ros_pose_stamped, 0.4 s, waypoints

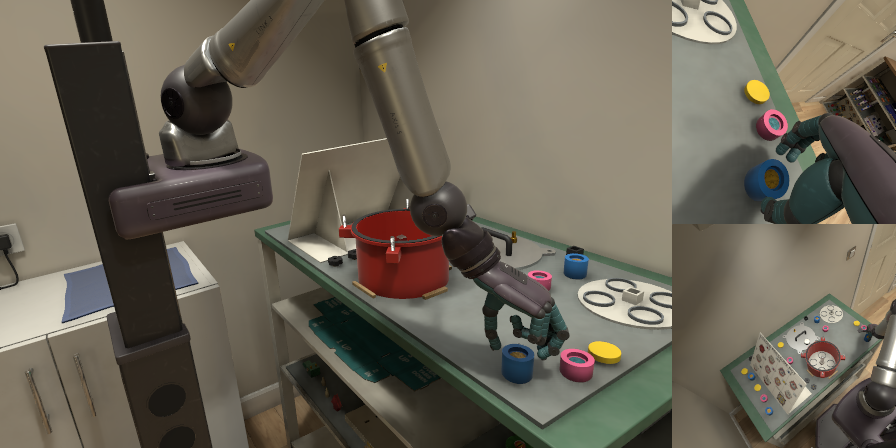R 354 -439 63, -2 -2 -100, 64 -77 0, 48, tips 15 15 124, 24 78 125, 6 78 125, -10 40 66, -21 39 60. Base. Camera -138 -818 471, 45 83 -33, 86 -50 -8
pose: {position: {x: 0.3540, y: -0.4389, z: 0.0628}, orientation: {x: 0.939, y: 0.342, z: -0.015, w: 0.007}}
gripper: {position: 0.0479}
thumb: {thumb_x: 0.0154, thumb_y: 0.0149, thumb_z: 0.1244}
index: {index_x: 0.0237, index_y: 0.0780, index_z: 0.1253}
middle: {middle_x: 0.0065, middle_y: 0.0777, middle_z: 0.1249}
ring: {ring_x: -0.0096, ring_y: 0.0400, ring_z: 0.0657}
little: {little_x: -0.0210, little_y: 0.0390, little_z: 0.0599}
base: {forward: 0.0000, left: 0.0000, turn_left: 0.000}

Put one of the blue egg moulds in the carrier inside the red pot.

pose: {position: {x: 0.3546, y: -0.4380, z: 0.0459}, orientation: {x: 0.939, y: 0.342, z: -0.015, w: 0.007}}
gripper: {position: 0.0337}
thumb: {thumb_x: 0.0154, thumb_y: 0.0217, thumb_z: 0.1244}
index: {index_x: 0.0236, index_y: 0.0688, index_z: 0.1253}
middle: {middle_x: 0.0064, middle_y: 0.0704, middle_z: 0.1249}
ring: {ring_x: -0.0097, ring_y: 0.0404, ring_z: 0.0655}
little: {little_x: -0.0211, little_y: 0.0391, little_z: 0.0594}
base: {forward: -0.0001, left: -0.0002, turn_left: 0.000}
